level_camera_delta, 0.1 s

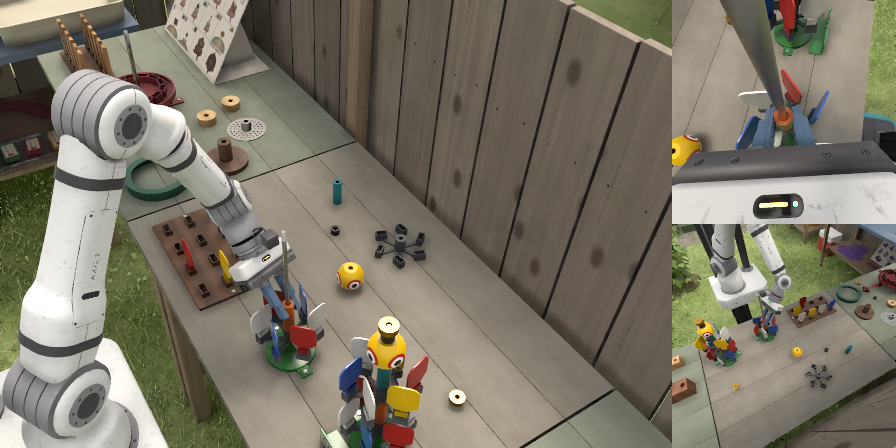R -79 956 798, 47 77 -43, -68 0 -74, 21. Base. Camera 1939, 1 68 73, 100 -1 0

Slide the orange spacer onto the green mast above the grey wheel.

R500500500500500501513
